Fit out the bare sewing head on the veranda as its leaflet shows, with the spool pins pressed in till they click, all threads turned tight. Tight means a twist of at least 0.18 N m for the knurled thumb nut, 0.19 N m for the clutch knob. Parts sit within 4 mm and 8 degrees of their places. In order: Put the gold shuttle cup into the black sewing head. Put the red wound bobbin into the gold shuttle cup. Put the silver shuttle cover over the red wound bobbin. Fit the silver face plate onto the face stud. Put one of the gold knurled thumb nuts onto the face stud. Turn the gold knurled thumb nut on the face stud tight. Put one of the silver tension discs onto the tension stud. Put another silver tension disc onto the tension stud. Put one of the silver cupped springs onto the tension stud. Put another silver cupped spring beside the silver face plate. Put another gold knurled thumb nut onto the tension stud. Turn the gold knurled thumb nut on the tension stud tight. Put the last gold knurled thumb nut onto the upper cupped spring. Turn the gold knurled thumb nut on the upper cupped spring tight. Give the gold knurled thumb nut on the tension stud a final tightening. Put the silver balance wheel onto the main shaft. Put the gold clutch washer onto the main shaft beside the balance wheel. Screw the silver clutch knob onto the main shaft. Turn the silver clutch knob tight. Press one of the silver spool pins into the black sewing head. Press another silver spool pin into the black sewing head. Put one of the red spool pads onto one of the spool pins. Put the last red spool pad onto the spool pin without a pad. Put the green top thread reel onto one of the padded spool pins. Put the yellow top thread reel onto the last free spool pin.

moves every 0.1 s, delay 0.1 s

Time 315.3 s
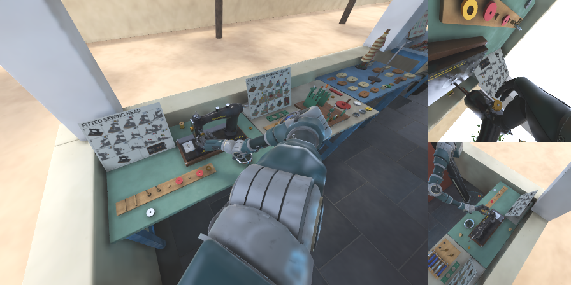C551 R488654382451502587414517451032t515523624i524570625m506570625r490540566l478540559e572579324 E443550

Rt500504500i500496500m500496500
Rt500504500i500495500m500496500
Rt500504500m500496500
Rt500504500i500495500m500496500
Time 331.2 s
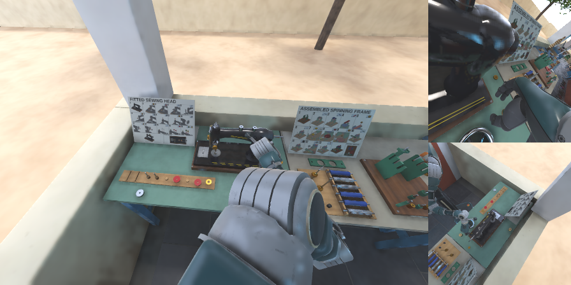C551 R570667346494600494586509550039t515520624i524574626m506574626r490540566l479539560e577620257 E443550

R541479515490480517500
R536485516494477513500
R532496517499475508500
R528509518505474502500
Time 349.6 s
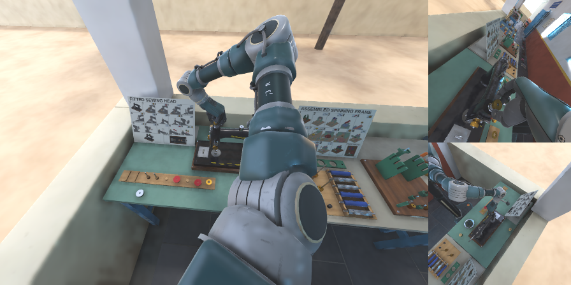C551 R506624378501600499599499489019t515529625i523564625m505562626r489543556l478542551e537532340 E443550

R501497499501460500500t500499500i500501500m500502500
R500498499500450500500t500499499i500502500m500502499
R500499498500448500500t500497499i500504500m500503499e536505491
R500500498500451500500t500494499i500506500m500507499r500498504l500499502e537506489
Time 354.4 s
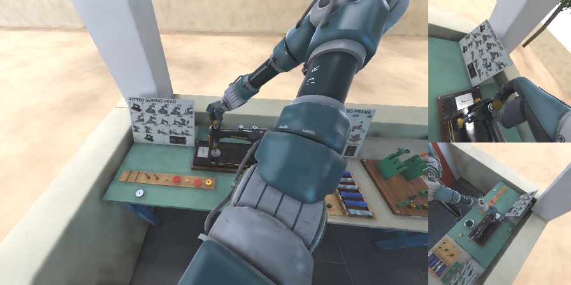C551 R505624378500600499452501588017t514530624i524563625m506561625r490540559l479540554e559512324 E443550

R498498499500557499500e494523516
R498498499500557499500t505520493r500501499l500501498
R498498500500556499500e489539523
R498498500500554500500e485538522
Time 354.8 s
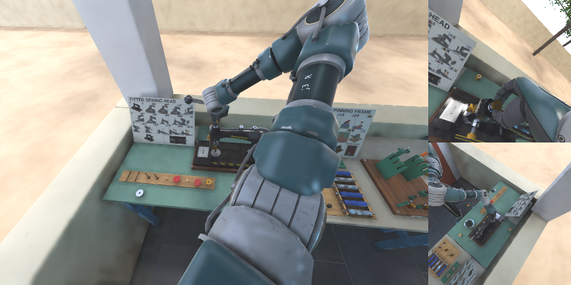C551 R505624378500600499541501591017t514530624i524563625m506562625r490541557l478541551e557525332 E443550

R499498500501552500500i498492497m500491496r500501499e475525519
R499498500501552500500
R499499500500554499500
R499499500500556500500
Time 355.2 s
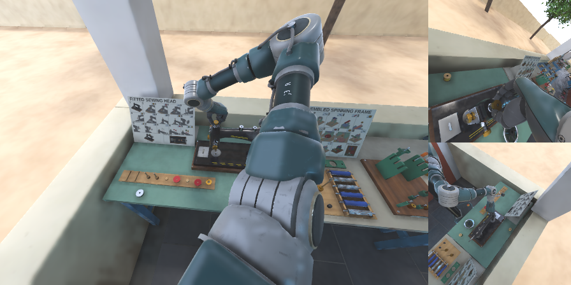C551 R506624378501600500593499537018t515529624i523563625m506561625r490542556l478541551e545531338 E443550

R499499500500557500500
R499498500500541500500
R499498500500518500500
R500498500500504501500
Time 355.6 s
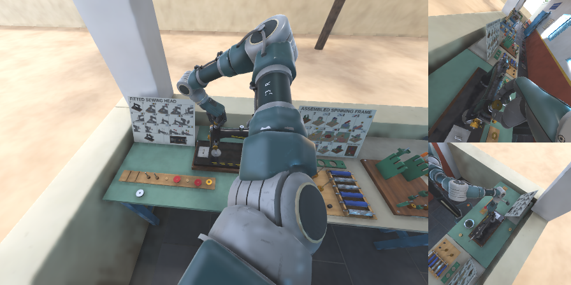C551 R506624378501600499598499480018t515530624i523563625m506562625r490542556l478541551e536532340 E443550

hold
Rt503518495i499492498m499492497r499501500
R500498500501498500500t501508498i500497499m500496499r500501500
R500498499501496500500t500499500i500501500m501500500r500499500
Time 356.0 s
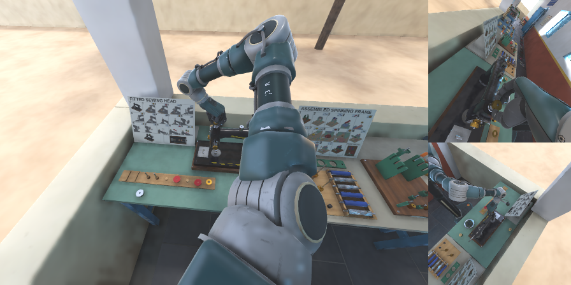C551 R506624378501600499598499480018t515530624i523563625m506562625r490543556l478541551e536533340 E443550

R500498499500488500500m501501500r500499500
R500498500500477500500t500499500i500502500m500502500
R500498500500464501500t500499500i500502500m500502500
R500499499500452501500t500497499i500504500m500503499
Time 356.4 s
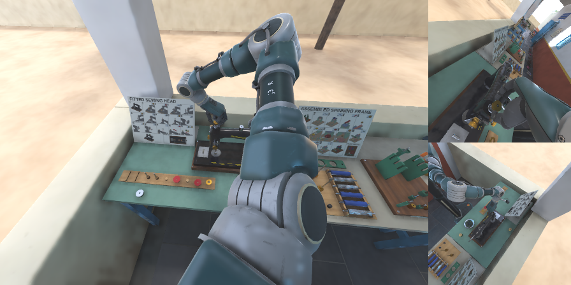C551 R506623378501600499600499502023t515527624i523565625m507564626r490542556l478541551e537532340 E443550

R500499498500448500500t500495500i500504500m500507499r500500503l500499504
R500499497500451500500t500497500r500499504l500499503e536505490
R499500498501455500500i500502501r500499507l501498505
R498500498501456500500m500501501l501500503e528493486
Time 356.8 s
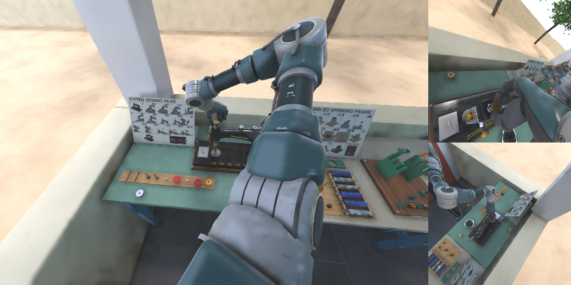C551 R505624378501600499568500573032t514523624i523570625m507571625r490541561l478540554e555533335 E443550

R498500498500455500500i500501500r500499504l500500503e517476484
R499498498500453500500r500500502l500500503
R500499498500448500500r500500502l500500502e507461479
R502499498500445500500
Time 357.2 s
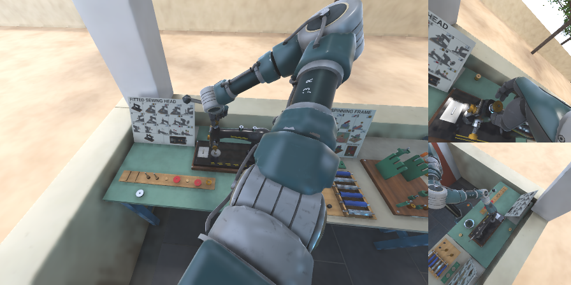C551 R504624378501600499516501599033t514523624i523570625m507571626r490540565l478540558e560525330 E443550

R502499499500443501500r500500501l501500501e500472484
R502499499500443501500
R502499499500443500500
R501498500500443500500l500499501
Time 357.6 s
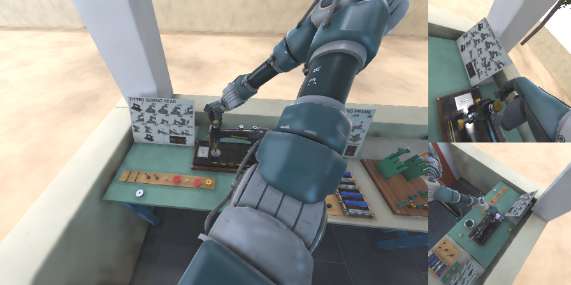C551 R504624378501600500430501572033t514523624i523570625m507571626r490540566l479540559e558511324 E443550

R501498500500443500500
R500499500499442501500
R500500500499442500500
R501499500499443500500
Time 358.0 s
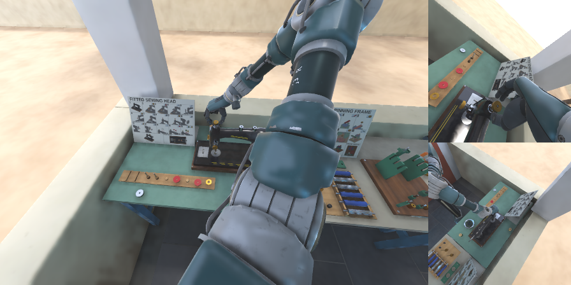C551 R505623378501600500400501496033t514523624i523570625m507571626r490540566l479539560e551516330 E443550

R500499499500443500500
R500499499500443500500
R500499499499443500500
R500500499499443499500
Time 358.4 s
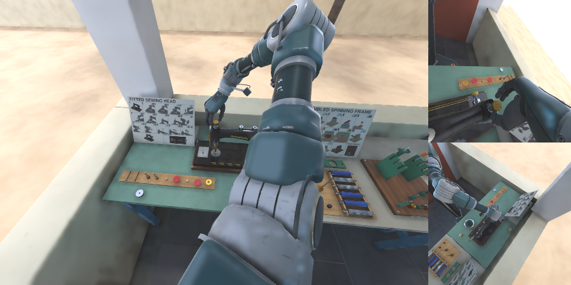C551 R505623378500600501428501431033t514523624i523570625m507571626r490540566l479539560e546525335 E443550

R500500499499443499500
R499500498499443500500e453508508
R498501497500443500500
R498500497500455500500
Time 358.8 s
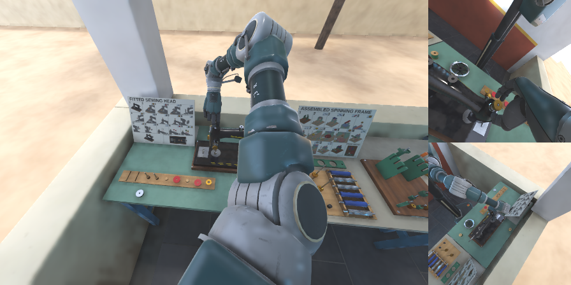C551 R506623378501600500502500400033t514523624i523570625m507571626r490540566l479539560e530531340 E443550

R500500497499477500500
hold
hold
R500499499
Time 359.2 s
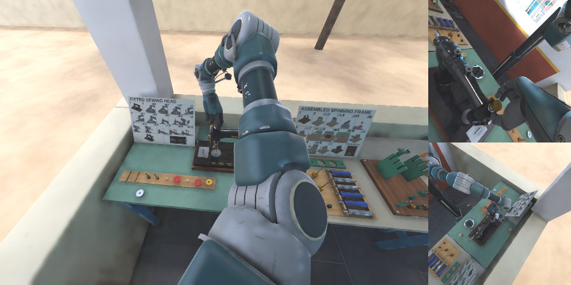C551 R506624378501600499532499405033t514523624i523570625m507571626r490540566l479539560e523530341 E443550

Rt501504500i500496500m500494499
R499499498501500500500
Rm500494500
Rt500503500i500496500m500495500
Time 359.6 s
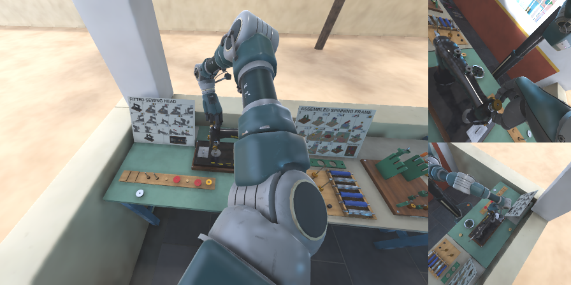C551 R506624379501600500532500405025t515526624i523567625m507566625r490540566l479539560e523530341 E443550

Ri500496500m500495500
R501499498t500503500i500496500m500501499
Rt500503500i500501500
Rt500502500i500499500m499497499
Rt501508498i499495498m499492498r500500498l500501498
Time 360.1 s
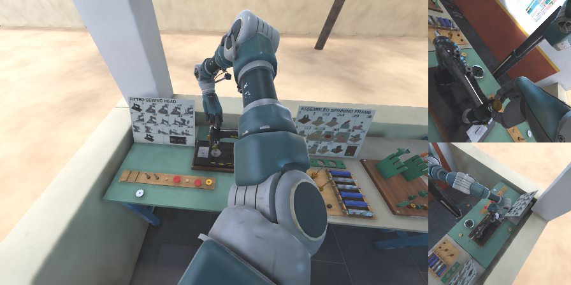C551 R506624379500600500532500405022t515529624i524565625m507566625r490540566l479539560e523530341 E443550

Rt501513496i499491497m499489497r500500497l501500497
R500499498500509500500i499492498m500491497l501500497
R500499498500523500500r500500497l501501497
R501499498500538500500r500500497l501500497
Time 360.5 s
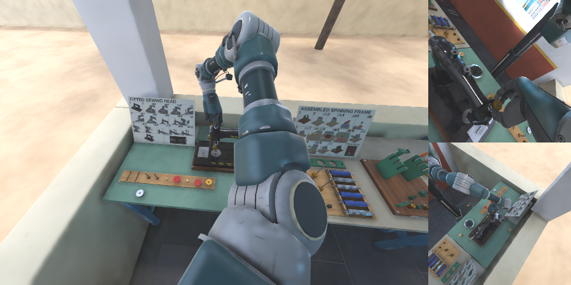C551 R506624378501600500524499403018t515530624i524563625m506563625r490540563l479539557e523530341 E443550

R501499498501549500500l500500498
R501499498501555500500t501514496i499493498r500500497l500500498
R501499498501557501500t502516495i499492497m499491496l500500498
R500499498500558501500t502518494i498491497m499490496r500501497l500501498e543489486
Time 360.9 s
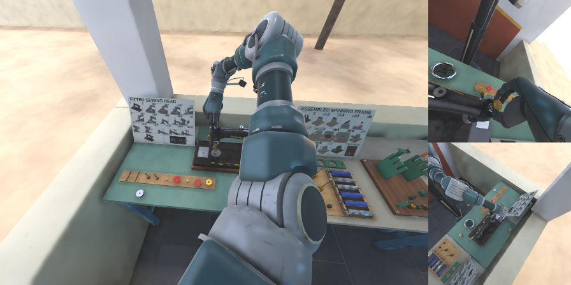C551 R506624378501600500446501416018t515530624i524563625m506563625r490540559l479540554e541530339 E443550

R499499498500558501500t502519494i498490497l500501498
R499499498500557500500
R499499498501557500500r499501499l500501499e518472481
R499499498501557500500
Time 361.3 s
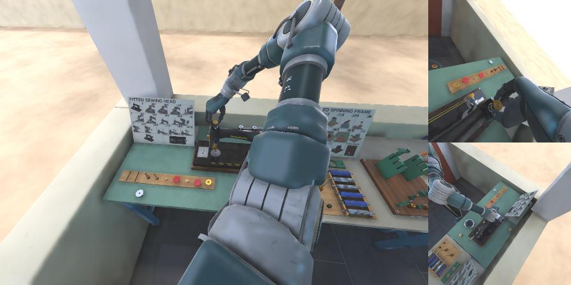C551 R505624378500600499404500473017t515530624i524562625m506562625r490541557l479541552e550523333 E443550

R499499498501557500500
R499499499501557500500i499492497r500501499l500501499
R499499499501557500500
R499499499501556500500
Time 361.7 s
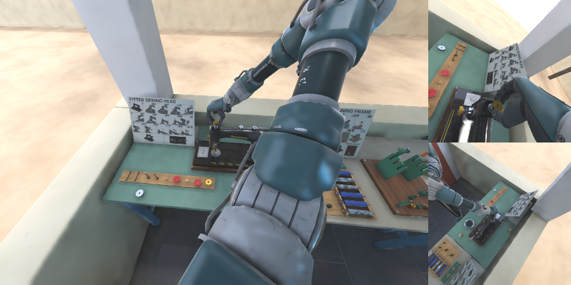C551 R505624378500600499421501562017t514529624i524562625m506562625r490542556l478542551e557512324 E443550

R499499499501556500500e511509500
R499499499500557499500
R499499499500557499500
R498499499501556499500
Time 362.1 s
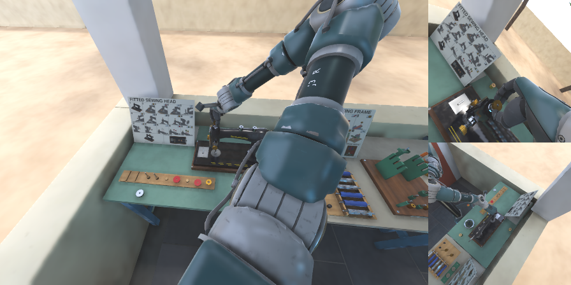C551 R505624378500600499492501600017t514530624i524562625m506562625r490542556l478542551e560517326 E443550

R498499500501555500500
R499499500501551500500e494551522
R499499499500544500500t504520493i498491497r500501500e490542518
R500499500500539499500e478518515
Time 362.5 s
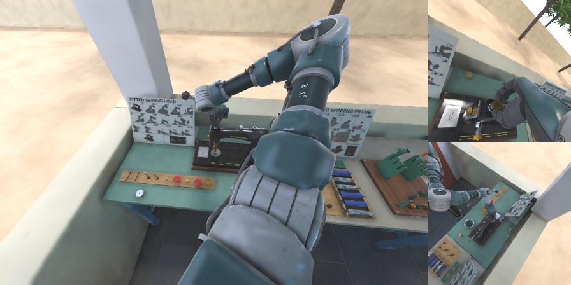C551 R505624378500600499560500580017t514530624i524562625m506562625r490542556l478542551e558534334 E443550

R501499499500540500500e463494513
R500499499501548500500
R500499500501554500500
R500499500500557500500
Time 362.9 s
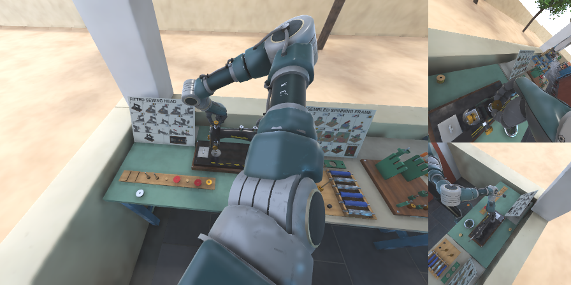C551 R506624378501600500597499525017t515530624i524562625m506562625r490543556l478542551e542532339 E443550

R500499499500548500500
R500499499500527500500
R500499499500509501500
Rt502514496i498493498m501493498
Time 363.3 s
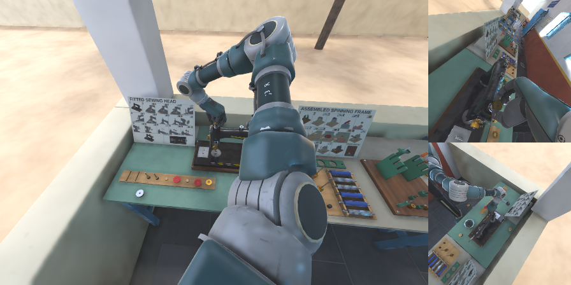C551 R506624378501600499598499480017t515530624i524563625m506562625r490543556l478542551e535533340 E443550

Rt502513496m501494498
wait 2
R501499500
hold
Rt502515495m499492497
Rt502518494i499491497m499491496
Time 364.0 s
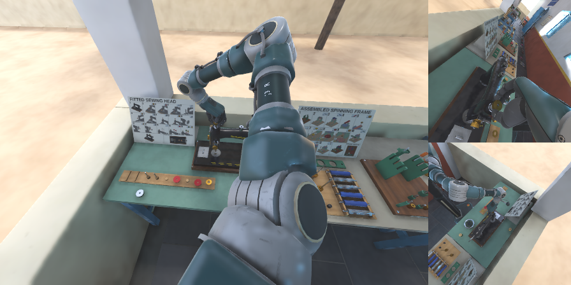C551 R506624379501600499598499480018t515530624i523563625m506563625r490543556l478542551e535533341 E443550

Rt503520494i499490497m500490496
Rt502517495i499491498m500491497
R500499500501498500500t501507498i499497499m500496499
R500498500501496500500t500499500i499501500m499500500
R500498500500488500500t500499500i500502500m500501500
R500499500500477500500t500498500i500502500m500502500
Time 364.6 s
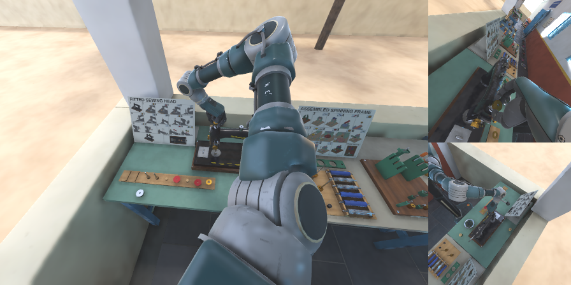C551 R506624379501600500599499484020t514529624i523564625m506564626r490543556l478542551e535533341 E443550

R501499499500463500500t500498500i500502500m500502500
R501499498500451500500t500495500i500504500m500504499
R501499497500450500500t500495500i500504500m500506499r500500503l500499501
R501499497500456500500i500504500m500505499r500499504l501498505
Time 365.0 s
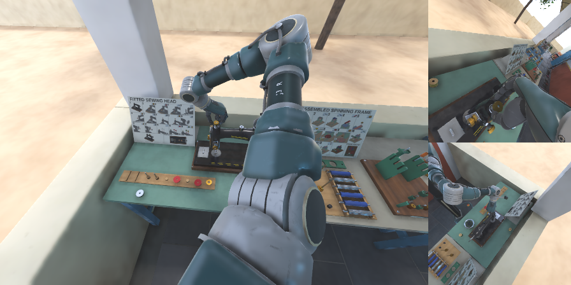C551 R506624379501600499592500540027t514525624i523568625m506568625r490543556l478542551e544532339 E443550

R500499498501461500500t501499500m500502500r500498507l500498504e538513489
R498500498501461500500r500499504l501498506e528494487
R498500498500460500500r500500503e514475486
R499499498500458500500r500500502l501499504
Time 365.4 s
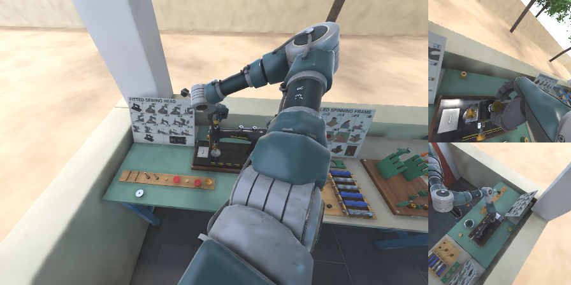C551 R504624378501600499553500584033t515523624i523571625m506571625r490541563l478539557e557534334 E443550

R500499498500453500500r500500502e508462481
R501499498500447501500
R502498498500444500500r500499501e503469482
R502499498500443500500r500499501
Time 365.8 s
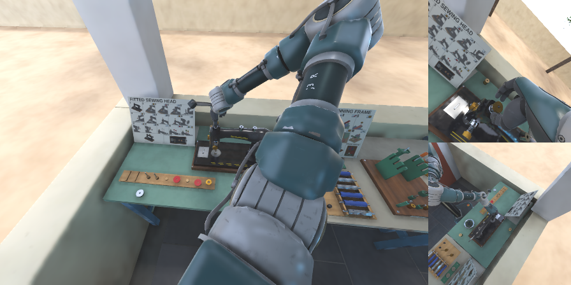C551 R504624378501600499475501597033t515523624i523571625m506571625r490541565l479539559e561516325 E443550

R502498499500443501500
R501498500500443501500
R501498501500442500500e484503510
R500499500500442500500
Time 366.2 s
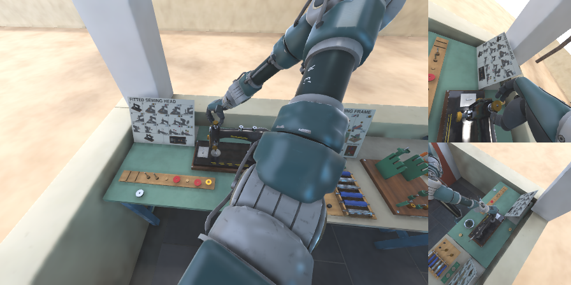C551 R505624378501600500417501556033t515523624i523571625m506571625r490541566l479539559e557511324 E443550

R501500499499443500500
R501500499499443500500
R500499500499443500500
R500499500499443500500e479535523
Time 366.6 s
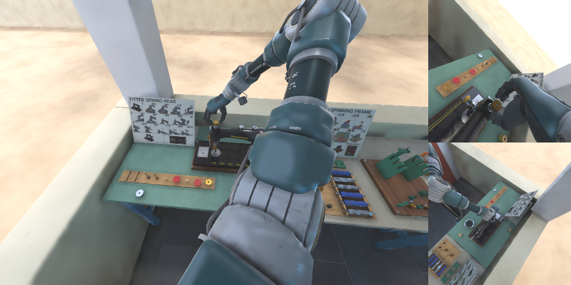C551 R505624378501600500406501466033t515523624i523571625m506571625r490541566l479539559e551522332 E443550

R500499500500443500500
R500500499500443500500
R500500498499443500500
R499500497499443500500
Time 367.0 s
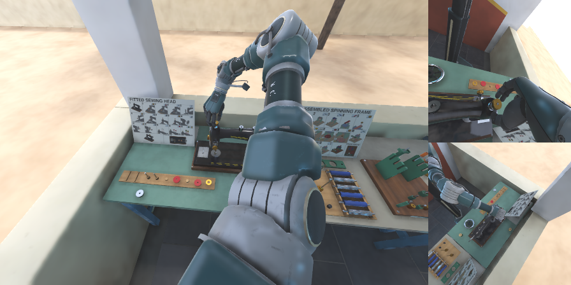C551 R506624379500600501452501412033t515523624i523571625m506571625r490541566l479539559e542530338 E443550

R498500497500443500500
R499500497500446500500
R500500497500465499500
R500500498
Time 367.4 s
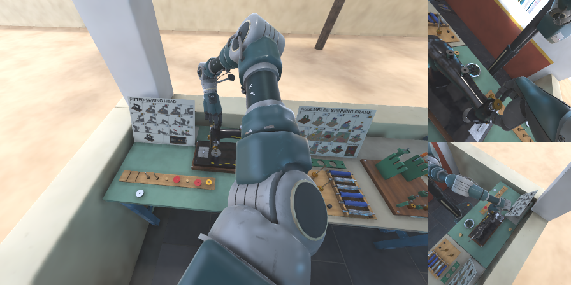C551 R506624379500600500528500404033t515523624i523571625m506571625r490541566l479539559e527532341 E443550

R501500499500499500500
hold
hold
hold
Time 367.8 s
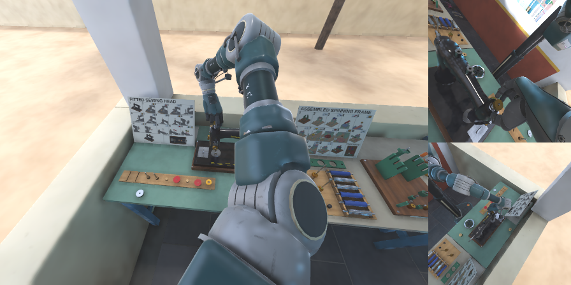C551 R506624379500600500532500405033t515523624i523571625m506571625r490541566l479539559e524531341 E443550

hold
R500498497
R500498496
hold
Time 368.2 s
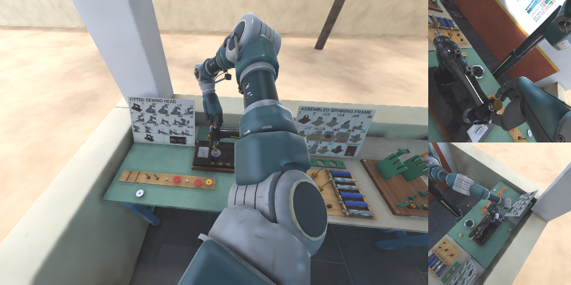C551 R506624379500600500532500405033t515523624i523571625m506571625r490541566l479539559e525531341 E443550

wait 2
Rt500504500i500496500m501495500
R501499498500502500500
R501499498500515500500i500495500m500495500
R501500498500531500500t500503500i500495500m500495500
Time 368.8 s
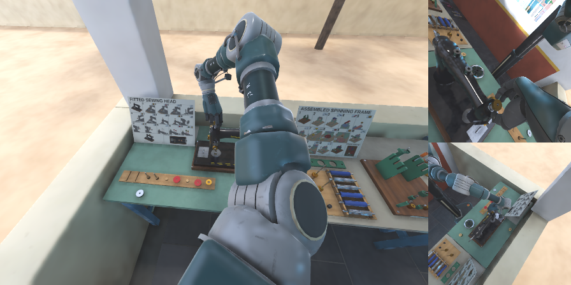C551 R506624378501600500529500404026t515526624i523567625m507567625r490541566l479539559e526531341 E443550

R501500498501545500500i500495500m500495500
R501499498501553500500t500503501i500501500m500495500e532501497
R500498498500556501500m500500499
R500498498500557501500t500503499i500496499m500497498
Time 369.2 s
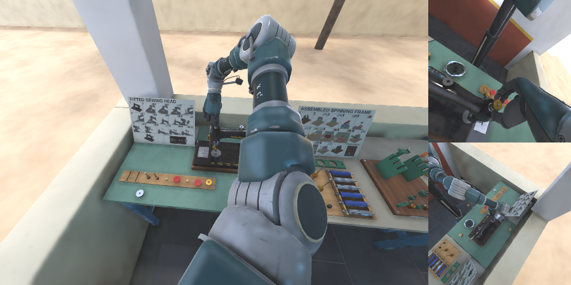C551 R506624378501600500464500407022t515528625i524565626m507564626r490541566l479539559e539531339 E443550

R500499497500557500500t501510497i499491498m499492497r500500498l500501498e541486484
R500499496501557500500t502518494i499488497m499489496r500500497l501500497
R499499497501557500500t503520493l501500497
R499499498501558501500t503521493i499490497m500490496r500500497l501500497e516472481
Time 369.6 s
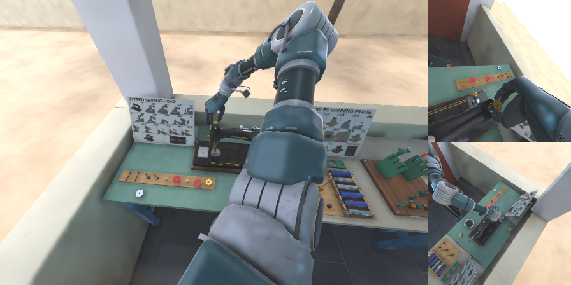C551 R505624378501600499412501453018t514529624i524562625m506561625r490541564l479539558e550525334 E443550

R500499498501558500500t503522493m500491497r500500497
R500498498501557500500t504522493l500500498
R500498498501557500500r500500497l500500498
R500499498500557500500
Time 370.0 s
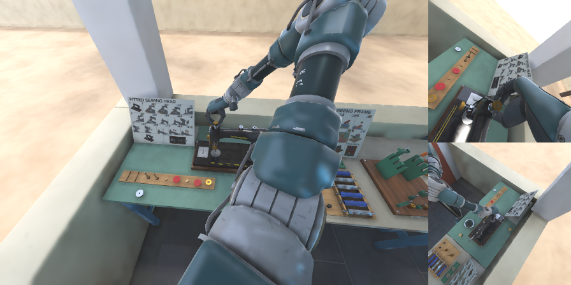C551 R505625378501600500406501534017t513529624i524561625m506561625r490540560l479539555e556514326 E443550

R499499498500557500500r500501497l500501498
R499499498501557499500e504509503
R499498498501557499500
R499499498501557499500r499501499l500501499e495522516
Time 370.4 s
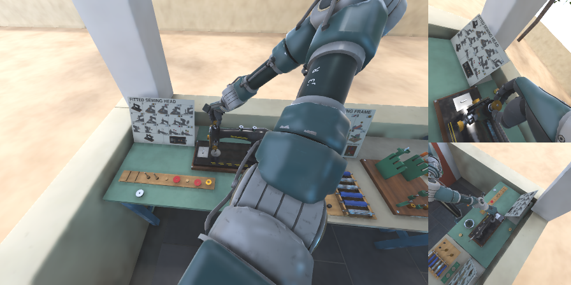C551 R505624378500600499471501596017t514529624i525562625m506561625r490541557l479540552e559515325 E443550

R498499499500557500500
R498498499500556500500e490540523
R498498499500553499500t505521493i497490497m499490495r500501499l500501499e485538522
R499499499500550499500e475525519
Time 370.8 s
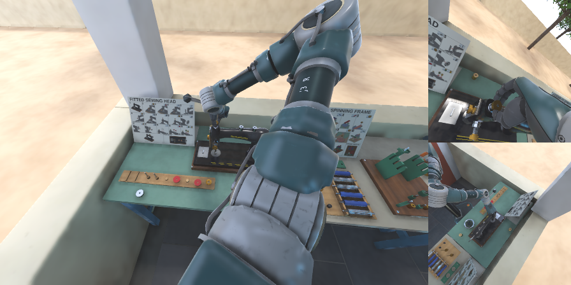C551 R505625378500600499550501587017t514529624i525562625m506561625r490542557l478541551e555529334 E443550

R499499499500551500500
R498498499500554500500
R498499500500556500500
R499499500500556500500
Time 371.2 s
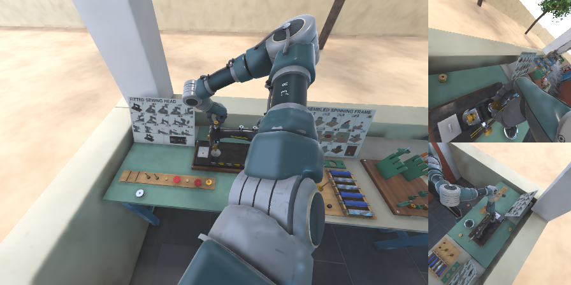C551 R506624378501600499596499528017t515529624i523562625m505560625r490543556l478542551e541532339 E443550

R499498499500542500500
R499499500500521500500
hold
hold
